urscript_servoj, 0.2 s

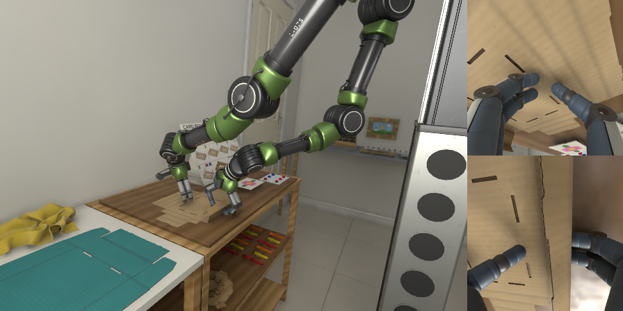R joints -46 7 66 -50 -45 -108, 465 72 797, 18 0 -98, -98 -4 -18, 44, tips 0 -31 130, 12 31 130, -12 31 130. L joints -4 28 38 51 -46 122, 612 82 814, -12 -27 -96, 79 -61 7, 15, tips 0 17 145, 12 -15 145, -12 -16 147. Torso joints 764. Base. Camera -34 796 1195, 52 -83 -22, -84 -54 6
servoj([-0.8046, 0.1278, 1.1468, -0.8666, -0.7770, -1.8907]) # right
rq_move(165) # right
set_thumb([0.000, -0.031, 0.130]) # right
set_index([0.012, 0.031, 0.130]) # right
set_middle([-0.012, 0.031, 0.130]) # right
servoj([-0.0720, 0.4882, 0.6710, 0.8979, -0.8075, 2.1246]) # left
rq_move(224) # left
set_thumb([0.000, 0.017, 0.145]) # left
set_index([0.012, -0.015, 0.145]) # left
set_middle([-0.012, -0.016, 0.147]) # left
set_torso([0.764])
set_base([0.000, 0.000, 0.0000])

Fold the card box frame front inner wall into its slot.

servoj([-0.8714, 0.0820, 1.1376, -1.2204, -0.7722, -1.5649]) # right
rq_move(167) # right
set_index([0.012, 0.029, 0.130]) # right
set_middle([-0.012, 0.029, 0.130]) # right
servoj([-0.0674, 0.5140, 0.5756, 0.9711, -0.7846, 2.0283]) # left
rq_move(208) # left
set_thumb([0.000, 0.018, 0.145]) # left
set_index([0.012, -0.030, 0.152]) # left
set_middle([-0.012, -0.015, 0.147]) # left
set_torso([0.762])
